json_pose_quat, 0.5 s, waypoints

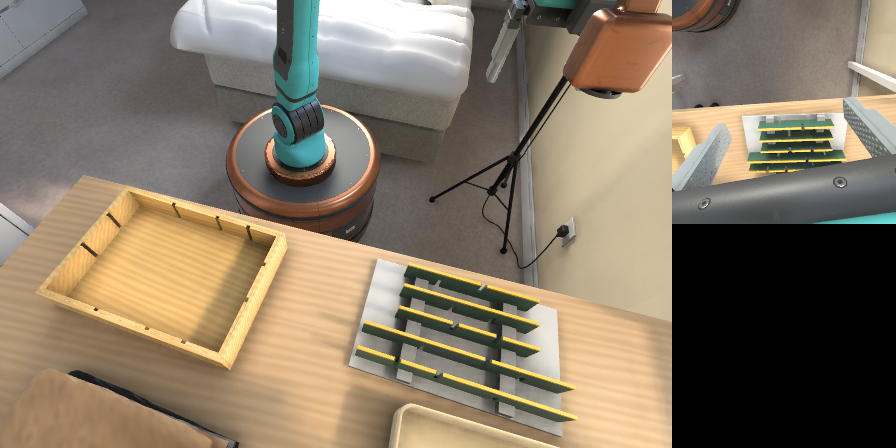R 493 436 340, 0 0 -100, 0 100 0, 109. Camera 950 201 616, -55 -4 -84, -11 99 3
{"arm": {"position": [0.493, 0.436, 0.340], "rotation": [0.001, -0.001, -1.000, 0.001], "gripper": 0.109}}

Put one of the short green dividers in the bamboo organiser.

{"arm": {"position": [0.591, 0.433, 0.339], "rotation": [-0.002, -0.321, -0.947, 0.002], "gripper": 0.029}}
